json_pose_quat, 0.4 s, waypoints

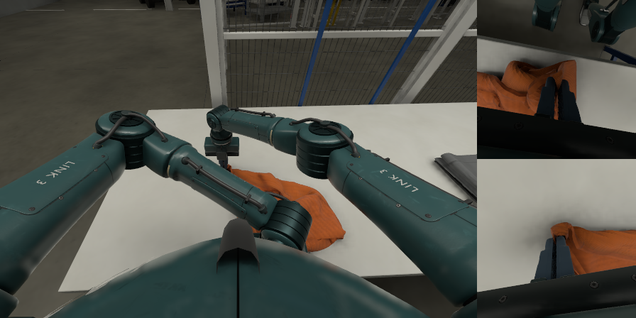R 547 53 838, 0 1 -100, 0 -100 -1, 3. L 218 -70 881, 0 1 -100, 0 100 1, 7. Base. Head 0 48. Camera 108 0 1361, 67 0 -74, 0 -100 0
{"right": {"position": [0.547, 0.053, 0.838], "rotation": [0.003, -1.000, -0.002, -0.001], "gripper": 0.003}, "left": {"position": [0.218, -0.070, 0.881], "rotation": [0.002, 0.001, 1.000, 0.003], "gripper": 0.007}, "base": [0.000, 0.000, 0.000], "head": [-0.002, 0.839]}

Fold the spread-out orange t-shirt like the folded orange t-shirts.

{"right": {"position": [0.565, 0.054, 0.838], "rotation": [0.002, -0.998, 0.002, -0.059], "gripper": 0.000}, "left": {"position": [0.215, -0.076, 0.884], "rotation": [-0.003, 0.001, 1.000, -0.002], "gripper": 0.008}, "head": [-0.003, 0.839]}
